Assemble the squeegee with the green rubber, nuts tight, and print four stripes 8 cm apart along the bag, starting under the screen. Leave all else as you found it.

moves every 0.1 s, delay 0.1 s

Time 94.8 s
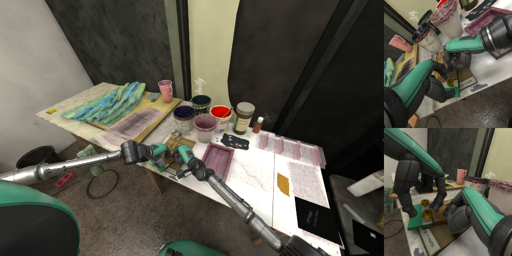C544 R470642348435569531487449585000t521544580i519540621m506544575r490540566l478538560e553600248 L458637336501600499481500402034t515477624i523429625m506429625r490460566l479461560e384564269

Ri500499499 L500501505499443500500
L501502504499442500500
L501503503498442500500
L501506503498443500500e558543511
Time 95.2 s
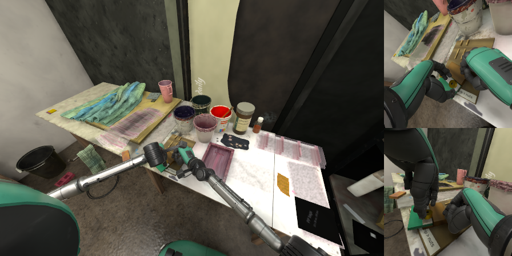C544 R470642348435569531487449585000t521544580i519540621m506544575r490540566l478538560e553600248 L458637337502600501559500420034t515477624i523429625m506429625r490460566l479461560e402588269

L501505502498460501500
L502503501498482501500
hold
hold
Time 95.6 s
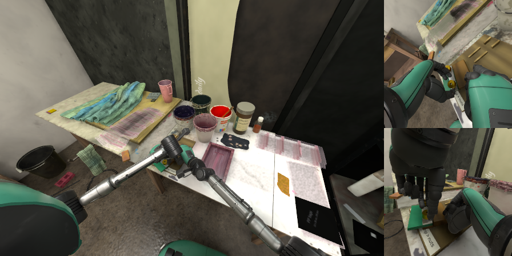C544 R470642348435569531487449585000t521544580i519540621m506544575r490540566l478538560e552600247 L459638337501600500584500446034t515477624i523429625m506429625r490460566l479461560e413595272

Ri500498499 L500505500499499501500i500501500
L499508500t500494500i500506500m500506500
Ri500497499 L499507501500502501500t500493500i500507500m500507500
L499503501500508500500t501495500i500502500m500502500r500500499l500500499
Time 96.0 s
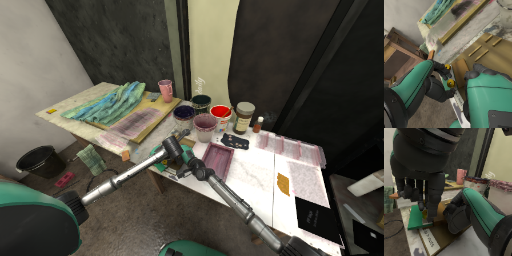C544 R470642348435569531487449585000t521544580i519540621m506544575r490540566l478538560e552600247 L458640337499600500584500446025t515473624i523433625m506433625r490460566l479461560e413595271

L500501500500526500500t500501500i500501500m500500501r499500500l500499500
L500501500500545500500i500504500m500504500
L499501498500555500500t500493498i500505499m500504499r500500499l500500499e446458493
Ri500498499 L499501498501556500500t501484496i499508498m500507497r500500497l500500497
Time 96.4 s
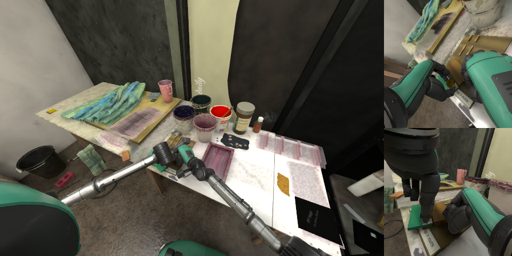C544 R470642348435569531487449585000t521544580i519540621m506544575r490540566l478538560e552600247 L458640337499600500544500410022t515473624i524436626m506436625r490460566l479461559e398585269

L500501497501557500500t502478493i499510496m499508496
Ri500499499 L501501497500556500500t502482494i498512496r500500497l501499497
L501501497499554499500i498514496m500509497r500500497l501499498
Ri499500500 L501501497499551499500l501499498e486455511
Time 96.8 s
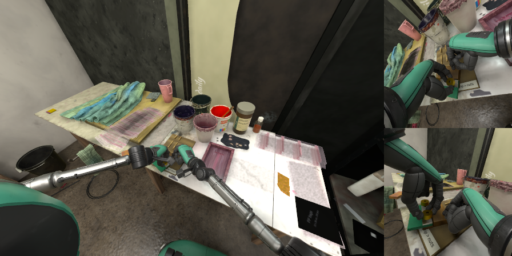C544 R470642348435569531487449585000t521544580i519539621m506544575r490540566l478538560e552600247 L458640337498600500476499403016t514466622i524434625m505437624r490460562l479460556e385568268

L500501498500544499500r500500497l500500498
Ri499501501 L499501500500536499500t503485495l500500498e498478511
Ri499502501 L498501500500532499500i498515495m499510496r500499497l500500498
L498501500500531500500
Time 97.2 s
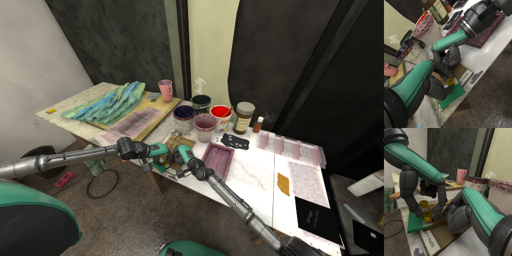C544 R470642348435569531487449585000t521544580i519538620m506544575r490540566l478538560e552600247 L457640337499600500422499437016t514466623i524434626m506437625r490460559l478460553e382554274

L497502500500532501500t504485495r500499498l500499498
Ri499503501 L497502500500534501500
L497502500500536500500
Ri498503501 L497502500499542500500r500499499l500499499
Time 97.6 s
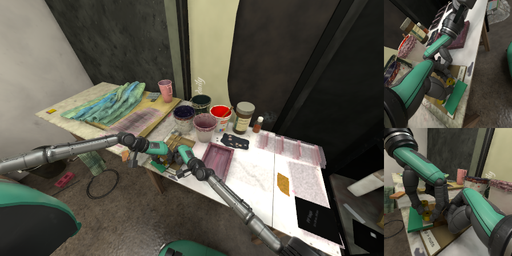C544 R470642348435569531487449585000t521544580i519539620m506544575r490540566l478538560e552600247 L457640337499600501402499480016t515466623i524434626m505437625r490459557l478459551e385558277

L497502501499551501500
L497503501500556501500e531522528
L496503501500557501500
L496503501500557502500
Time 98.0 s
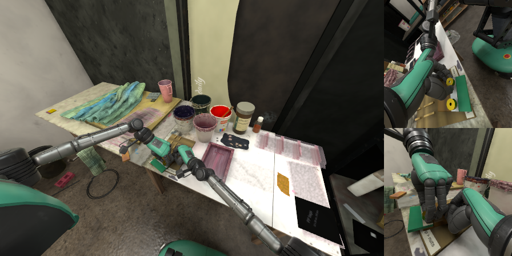C544 R470642348435569531487449585000t521544580i519540621m506544575r490540566l478538560e552600247 L458640337501600501415500553016t514466623i524434625m505437625r490458556l478458551e397567288

Ri499502501 L496503502500557502500e540507530
L495503502500557502500e538500528
L495503502500556502500e534498524
Ri499499500 L497503502500539502500
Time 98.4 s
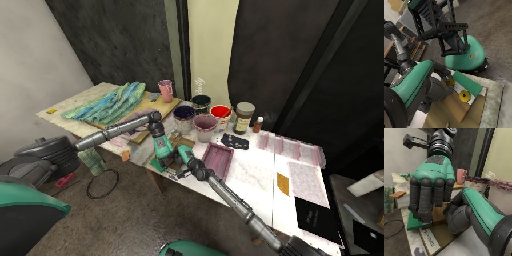C544 R470642348435569531487449585000t521544580i518542622m506544575r490540566l478538560e552600248 L458640337501600500479500598016t513468623i524436625m505438624r490458556l478458551e412568299

Ri500498499 L496502502500517502500
hold
hold
Ri500496498 Lt506482494i498512496m500507497r499499499
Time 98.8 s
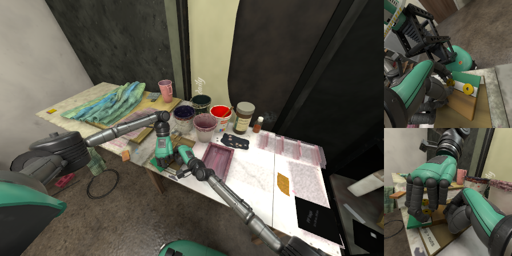C544 R470642348435569531487449585000t521544580i518543622m506544575r490540566l478538560e552600247 L458640338500600500494500600016t513468623i524436625m505439624r490458556l478458551e414568300

Lt505485495i498510497m500506497
L498502502499501501500t502493498i499504499m500503499r500499500
Ri501495498 L498501501t500501500i501500500m500499500r501501501
L497497501500483500500t500501500i500499500
Ri501494497 L497492501500460500500t500502500i500498500m500498500
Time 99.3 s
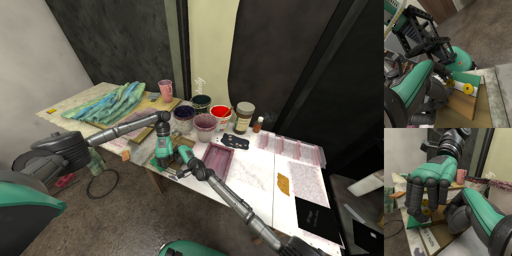C544 R470642348435569531487449585000t521544580i518542622m506544575r490540566l478538560e552600247 L457639337500600500487500599019t513470623i524435625m505437624r491458557l478458551e413568299

L497491500499446500500t501502500i500498500m500498500
L498493500499443499500t501504500i500496500m500496499e460491474
L499497499499443499500t501506500i500496500m500494500r499500503l500501501e458486471
Ri501494497 L500498499499442499500t501505501i500496500m501495501r499501504l501502505
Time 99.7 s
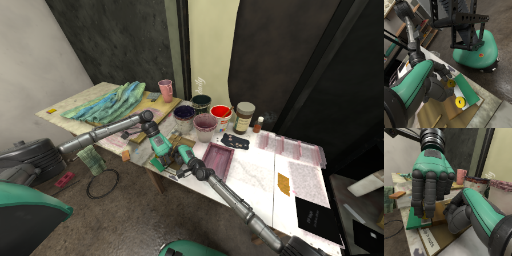C544 R470642348435569531487449585000t521544580i518542622m506544575r490540566l478538560e552600247 L457637337499600500421499561027t514474623i524431625m505432624r490458557l478458551e398565289

L501499498499442498500m501497501r500501507l501503505
Ri501493497 L501499499500443498500t501502501m501498501l501502506
Ri501493497 L501500499500450498500r500501504
Ri501492496 L501500499499458499500r500500502l500500503
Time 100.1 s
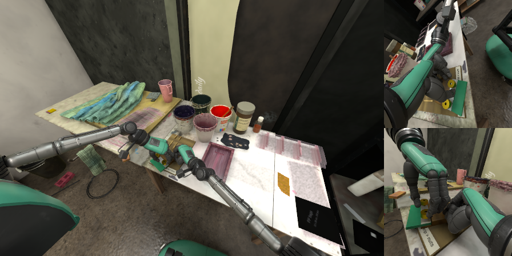C544 R471642348435569531487449585000t521544580i520542622m506544575r490540566l478538560e552600247 L457636337498600500400498495033t514477624i524429625m506429625r490459564l479461557e387558280

L501500499499464499500r500500502
L502500499500467499500
Ri501495497 L502500499500468499500
L502500499499469499500
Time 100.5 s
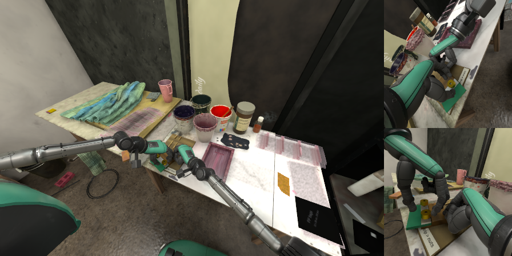C544 R470642348435569531487449585000t521544580i519540621m506544575r490540566l478538560e552600247 L457637336499600500416499446034t515478624i524429625m506429625r490460566l479461559e382551274

L502500500499469499500
L501500501499466499500
L501500502499461500500
L501500503500457500500
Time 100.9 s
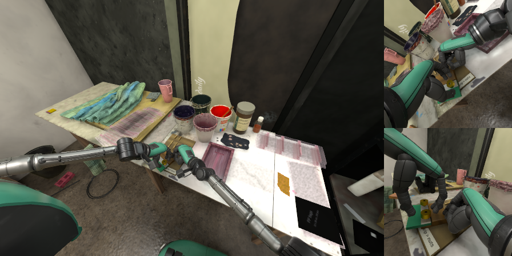C544 R470642348435569531487449585000t521544580i519540621m506544575r490540566l478538560e552600247 L458636336499600499457499410034t515478624i524429625m506429625r490460566l479461559e382554273

L501500503500451500500
L501501503499445500500
L501501504499443500500e533549513
L500503503499443501500e541548515
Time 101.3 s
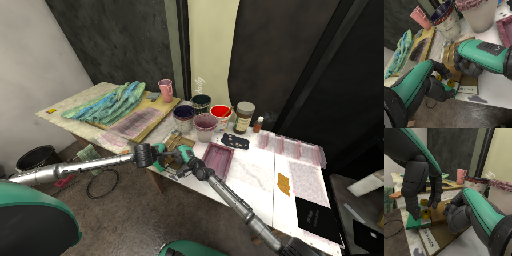C544 R470642348435569531487449585000t521544580i519540621m506544575r490540566l478538560e552600247 L458636336501600500530500405034t515478624i524429625m506429625r490460566l479461559e390570276

L500504504499443501500
Ri501495498 L500506503498448501500
L501505501498468501500
L501503500499488501500
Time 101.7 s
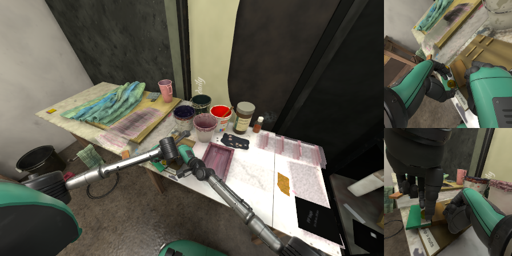C544 R470642348435569531487449585000t521544580i519540621m506544575r490540566l478538560e552600247 L458638337500600500583500444034t515478624i524429625m506429625r490460566l479461559e406585280

hold
hold
Ri501496498 L498504502499499500500t500496500i500503500m500504500
L496507502499498499500t500495500i500508500m500505500
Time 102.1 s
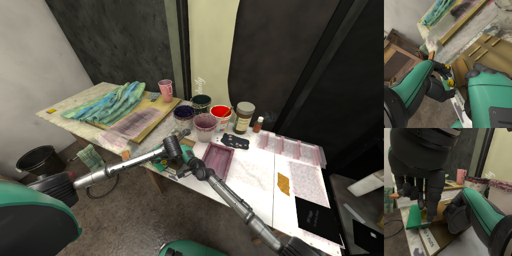C544 R470642348435569531487449585000t521544580i519540621m506544575r490540566l478538560e552600247 L458638337499600500584501446033t515477624i524429625m506429625r490460566l479461559e407586280

Ri500497498 L497506501499501499500t500495500i500509500m500505500
Ri500495497 L499503501500509500500t500495500i500505500m500505500
Ri500495498 L499501500500527500500t500496500i500504500m500505500
Ri500497499 L499501500501545500500t500496500i499500500m500504500e462467493
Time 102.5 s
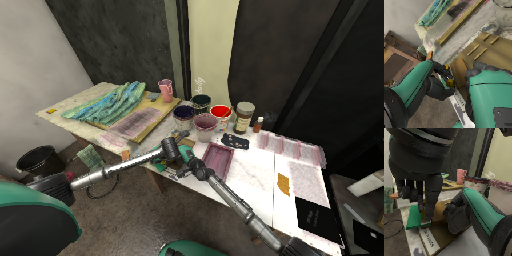C544 R470642348435569531487449585000t521544580i519540621m506544575r490540566l478538560e552600247 L457640337500600499575500434020t515472625i524436625m506436625r490460566l479461559e403583279

L500501499501554500500t500496499i499503499m500502499
Ri499499499 L500501498501556500500t501487496i499507498m500504497r500500498l500500498
Ri499499499 L499501498500557500500t501480493i499512496m499508496r500500497l501500497
Ri498500499 L499501498500556499500i498512496m499510496
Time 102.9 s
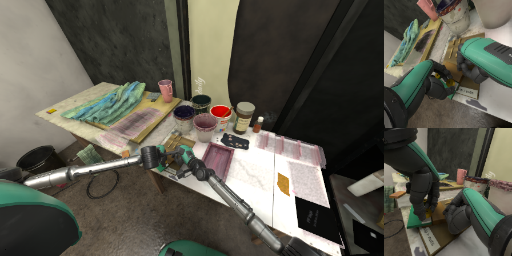C544 R470642348435569531487449585000t521542581i518541622m506544575r490540566l478538560e552600247 L457640337499600499506500400017t516468624i524436626m506436625r490460564l479461557e387565275

Ri498502500 L499501498500550499500t500482494i497514496m499512496r500500497l501499497
Ri497503500 L499501498500544499500i497515495m500512495r500500497
Ri497503501 L499501499500540499500l500500498
Ri496504501 L499501499501535499500t502484494r500500497l500500498
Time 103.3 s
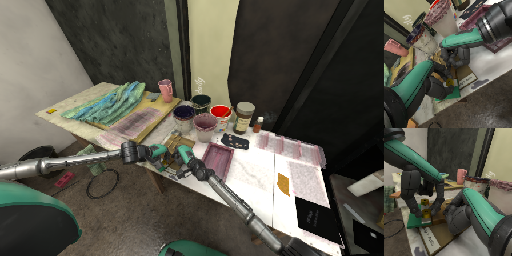C544 R470642348435569531487449585000t521542581i518541622m506544575r490540566l478538560e552600247 L457640337499600499443499418016t514467623i524436626m506436625r491460561l479460555e382554273

Ri496504501 L498501500501530499500
L498501500500528500500t503485495i498513496m500512495r500499497l500499498
Ri496505501 L498501501500529500500
Ri495506501 L498501501500532501500
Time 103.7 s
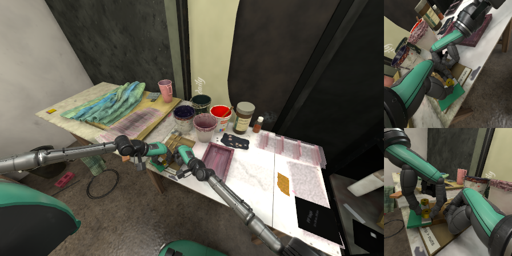C544 R470642348435569531487449585000t521543581i518542622m506544575r490540566l478538560e552600247 L457640337499600500417500444016t514467623i524437626m506436625r491459558l479460552e382552274

Ri495506502 L498501501500534500500r499499498l500499499
Ri495507502 L498501501500536500500e511511513
L498502501500543500500
L498502502500551501500
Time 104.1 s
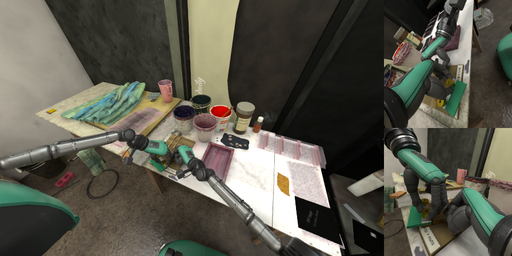C544 R470642348435569531487449585000t521544580i518544623m506544575r490540566l478538560e552600247 L456640337500600501400500500016t514467624i524437626m506436625r490458556l478459551e387558281

Ri495506501 L498502502500556501500t502486496i498512496m499511496r500499499
Ri494507501 L498502502500557501500
L498502502500556501500e539512531
Ri493509502 L498502502500556501500t503485495m500510496r500499500
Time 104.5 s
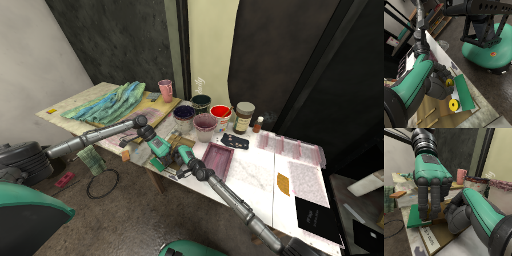C544 R470642348435569531487449585000t521544580i518546623m506544575r490540566l478538560e552600247 L457640337501600500431500572016t514468624i524438625m505437625r490457556l478459551e401566292

Ri492510502 L498502503500556501500i498510497e537500528
Ri495504501 L499502502500552501500m500509496
Ri496499499 L499502502500534501500
Ri497496499
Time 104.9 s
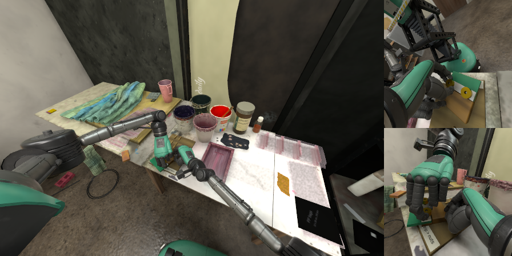C544 R470642348435569531487449585000t521544580i517552625m506544575r490540566l478538560e552600247 L457640338501600499492501600016t514469624i524438625m505437625r490457556l478459551e413566301

Ri498495498 L499502502500502501500
Ri498494498 Lt503483495i498511497
Ri499493497 Lt502487496i499508497m500507497
Ri499492497 L499501501500500500500t501496499i500503499m500502499
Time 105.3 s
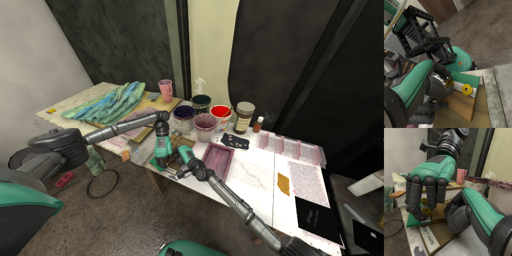C544 R470642348435569531487449585000t521544580i517551625m506544575r490540566l478538560e552600247 L457640338500600499495501600016t514469624i524438625m505437625r490457556l478459551e414566301

Ri500491497 L498500501500497500500t500501500i500499500m500499500
Ri500490496 L498495501500478500500t500501500m500499500
Ri501490496 L498491501500456500500t500502500i500498500m500499500
Ri500491496 L499490500500445499500t501502500i500498500m500499500e462492478
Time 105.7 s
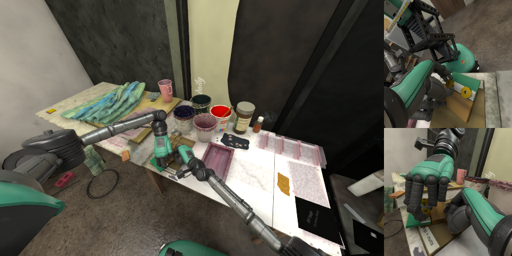C544 R470642348435569532487449585000t521544580i517548624m506544575r490540566l478538560e552600247 L456638337499600499466500594021t514471624i524436625m505434626r490457556l478459551e409566298

L499493500500442499500t501506500i500494500m500496499r500501501l500501501e459488474
Ri502489495 L500497500499441499500t501506500i500493500m501495500r500500503l500501504e459486470
Ri501490496 L501499499499441498500m501495500r500502506l500501503
L501499499499442498500r500501503l501501506
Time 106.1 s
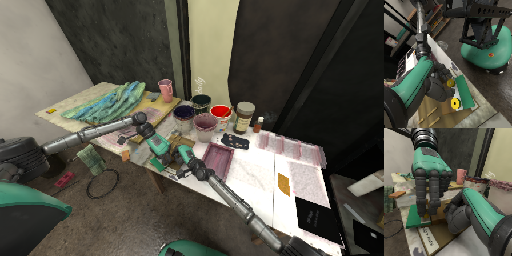C544 R470642348435569532487449585000t521544580i517548624m506544575r490540566l478538560e552600247 L456637337499600500408499540032t515477624i524429625m506430625r490458559l478460554e393560286

Ri502489495 L501498499499443498500r500503504
Ri503488494 L502498499499450498500r500502504
L502498499500459498500l500500502
Ri502489495 L502498499500464499500
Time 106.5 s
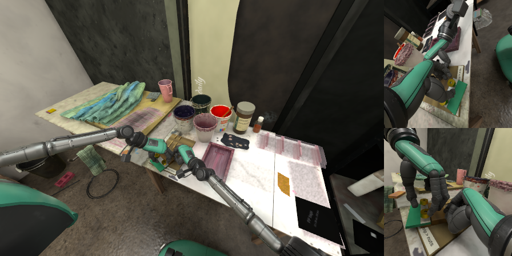C544 R470642348435569532487449585000t521544580i517548624m506544575r490540566l478538560e552600247 L456637337499600499404499471034t515477624i524429625m506429625r490461564l479460558e383552277

Ri501490496 L502498499500467499500r500499501
L502499499499469499500r500499501
L502500499499471499500r500499501
Ri502488495 L502500500499471499500
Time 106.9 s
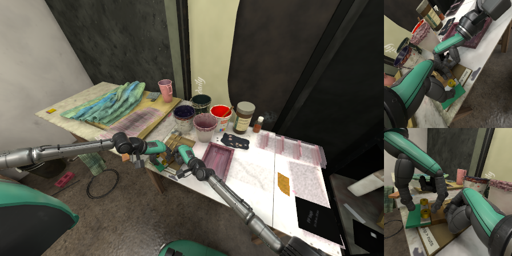C544 R470642348435569532487449585000t521544580i517548624m506544575r490540566l478538560e552600247 L456636336499600499427499432034t515477624i524429625m506429625r490460565l478460559e381549274

Ri503487494 L501500500499467500500
L501500501499462500500
Ri503486494 L501500502500459500500
Ri503488494 L501500502500453500500
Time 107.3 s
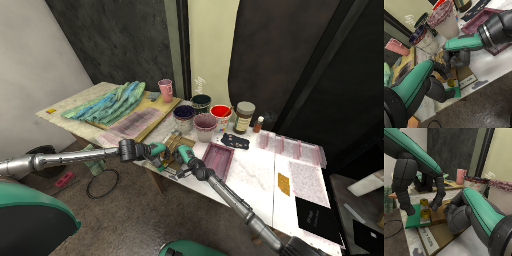C544 R470642348435569532487449585000t521544580i517547624m506544575r490540566l478538560e552600247 L457636336500600498464499407034t515477624i524429625m506429625r490460566l478460559e382551273

L501500502500446500500
L501500503499443501500e529543517
Ri502489495 L500502503498443501500
Ri502490496 L500504503498443501500
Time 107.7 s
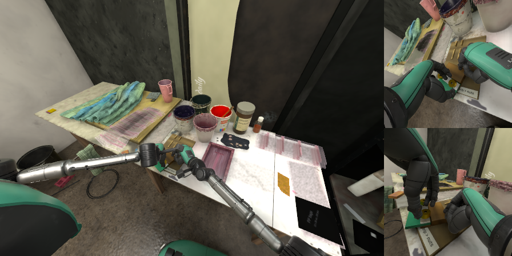C544 R470642348435569532487449585000t521544580i517547624m506544575r490540566l478538560e552600247 L457636337501600500547499412034t515477624i524429625m506429625r490460566l478460559e393570280

L500506501498446501500e543538515
Ri502489495 L501504500499465501500
Ri502487494
L500501500499498501500
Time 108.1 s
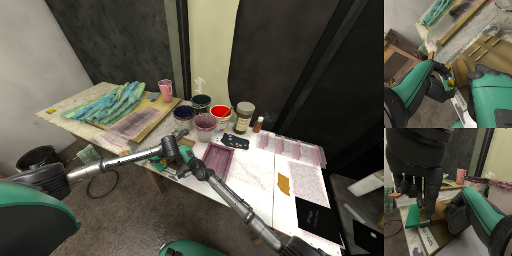C544 R470642348435569532487449585000t521544580i517547624m506544575r490540566l478538560e552600247 L457638337500600500584500446034t515477624i524429625m506429625r490460566l478460559e404580284

hold
R501508497
R501503499
R499497500500499499500e499501498
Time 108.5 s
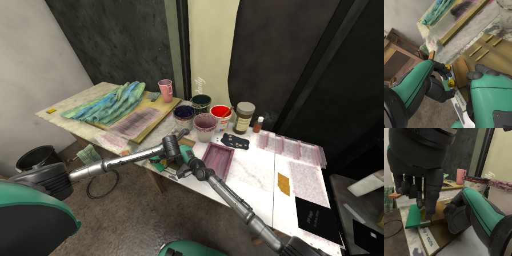C544 R470642348435569531487449585000t521544580i518545623m506544575r490540566l478538560e552600246 L457638337500600500584500446034t515477624i524429625m506429625r490460566l478460559e405580284

R495495498500497500500e505497505
R493496495499495499500e509494510
R494499495498496499500i498505503
R495503495i498508504
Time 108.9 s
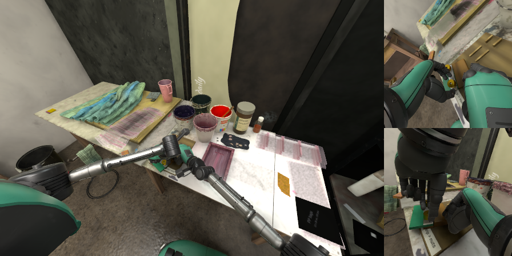C544 R469641347435570528482450585000t521544580i519537620m506544575r490540566l478538560e553599248 L457638337500600499584500446034t515477624i524429625m506429625r490460566l478460559e405580284

R496508497i499507503
R498512499
R501510500i500502501
Ri499505502
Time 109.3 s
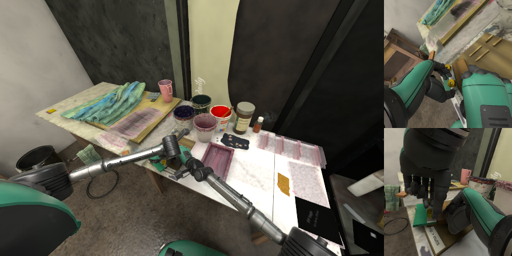C544 R467642347434570528482450584000t521543581i518544623m506544575r490540566l478538560e555597252 L457638337500600500584500446034t515477624i524429625m506429625r490460566l478460559e405580284

Ri499505502
Ri499504501
Ri499504501 L499501502t500498500i500503500m500503500
L498505503500499500500t500493500i500508500m500508500
Ri498504501 L496509503499498500500t500499500i500501500m500501500
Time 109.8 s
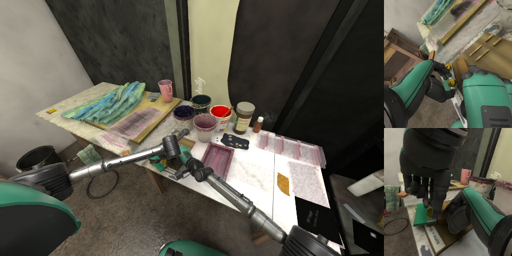C544 R467642346434570527482450585000t521544580i518545624m506544575r490540566l478538560e555597252 L457638337500600500584500446032t515477624i524430625m506430625r490460566l478460559e405580284

L497507502499501500500t501493499i499503499m500503499r500500499
L499503502500508500500t500498500i500504500m500504500r500500501
L500501501501527500500t500500501i500504500m500504500
L499501500501545500500t500503500i500503500m500504500r500500501
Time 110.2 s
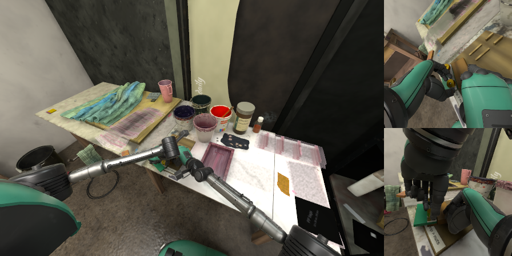C544 R467642346434569527482450584000t521543580i518545624m506544575r490540566l478538560e555597252 L457640338500600499580500440022t515473624i524435625m506435625r490460566l478460559e401578283

L499501499500555499500t500497500m500500499
L500501499500557499500t501490498i499503499m500503499r500500497l501500499
Ri498505501 L500500499501557499500t501484496i499507498m500505498l501500497
Ri498506502 L500500498501556499500t501485496i499508498m500506498r500500497
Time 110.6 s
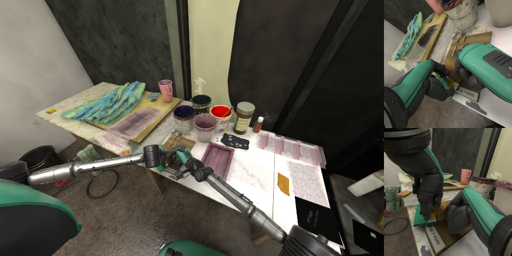C544 R467642346434570527482450584000t521543580i518545623m506544575r490540566l478538560e555597252 L456640338499600499516499401019t515470624i523435625m506438624r490460565l479460559e387562277

L500500498500550499500t501486496i499511497m500507498r500500497
Ri498507502 L500500499500543499500t501488496i499513496r500500497l500500498e491474498
R501510500i498508502 L500501499500538499500t501489497m499508497r500500497l500500498
Ri498508502 L500500499500534499500m499509496r500500497l500500498
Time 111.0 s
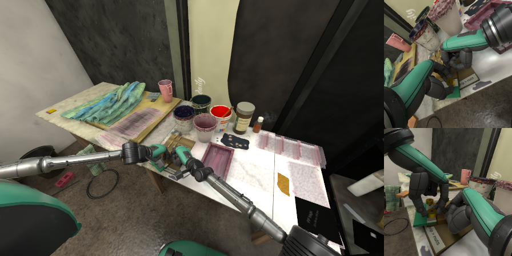C544 R467642346433569527482450585000t521544580i517546624m506544575r490540566l478538560e555597252 L456640338499600499450499414016t514467623i524434626m506437625r490460561l479460555e382552275

Ri498508502 L499500499500530499500t503489496r500500497l500499498
Ri498509502 L499501499500528499500
L498501499500528500500t504489497r500499498l500499498
Ri498509502 L498501499500530500500
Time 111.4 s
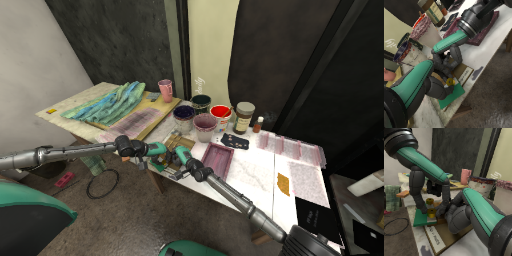C544 R467642346433569527482450584000t521544580i517547624m506544575r490540566l478538560e555597252 L456640338499600500418499443016t514467623i525435626m506438625r490460558l479459553e383551276

Ri498510502 L498501499500532500500
Ri498508502 L499501499500534500500t502490497i497514496r499499499l500499499
Ri498508502 L499501499499527500500
L499501498499514500500
